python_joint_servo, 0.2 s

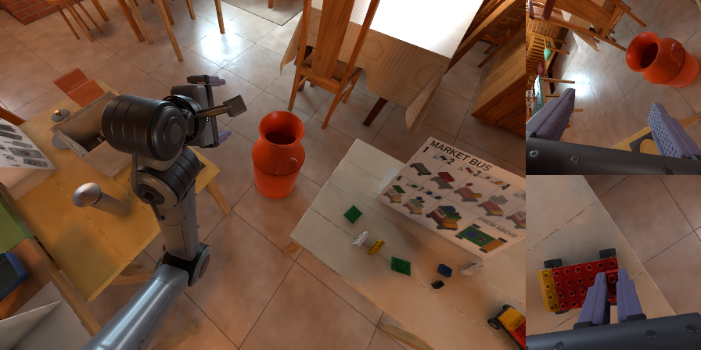R joints 59 116 -135 77 -4 14 -48, -38 -826 83, 14 -28 -95, -90 -43 0, 15. L joints 35 -9 -17 126 5 -110 101, 540 74 481, 74 -27 -61, -64 -2 -77, 94. Torso joints 427. Base. Camera 222 -3 799, 44 -2 -90, -5 -100 0
right.servo_j([1.032, 2.031, -2.351, 1.342, -0.062, 0.244, -0.835])
right.gripper.move(0.015)
left.servo_j([0.616, -0.162, -0.300, 2.202, 0.095, -1.923, 1.755])
left.gripper.move(0.094)
torso.move(0.427)
base.move(0.000, 0.000, 0.000)

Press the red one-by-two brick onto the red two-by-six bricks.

right.servo_j([1.036, 2.028, -2.357, 1.339, -0.060, 0.244, -0.834])
right.gripper.move(0.000)
